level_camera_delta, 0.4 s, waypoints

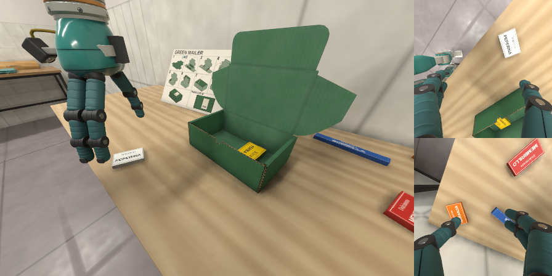R 536 141 251, -1 100 0, -99 -1 15, 78, tips 0 -49 146, 12 47 147, -12 47 147. L -154 119 220, 0 100 -1, 1 1 100, 126, tips 0 75 145, 12 -74 147, -12 -74 147. Base. Head 0 33. Camera 271, 0 54 84, 100 0 0

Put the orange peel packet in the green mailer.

R584546519500487499501t500500500i500500500m500500500 L500499500500500500499t500500500i500500500m500500500 B500500500
